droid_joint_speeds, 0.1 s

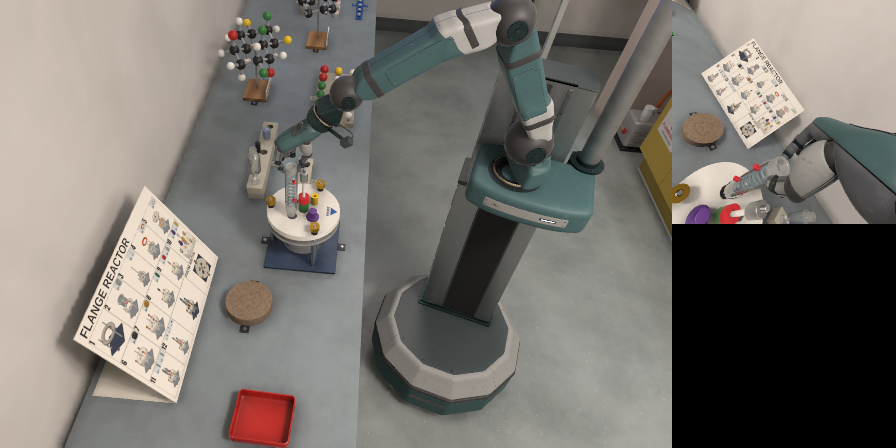R joints 64 19 106 16 -8, 320 -518 319, -5 -8 -100, 53 -85 4, 11, tips 16 29 124, 16 65 125, 7 45 63. Torso joints 700. Base. Camera 1177 -126 1173, -64 -20 -74, -35 93 5

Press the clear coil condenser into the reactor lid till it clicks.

[0.00, -0.06, -0.05, 0.11, 0.00, 1.00, 0.000, 0.000, 0.000, 0.000, 0.000, 0.000, 0.000, 0.000, 0.000, 0.001, 0.000, 0.000, 0.00]
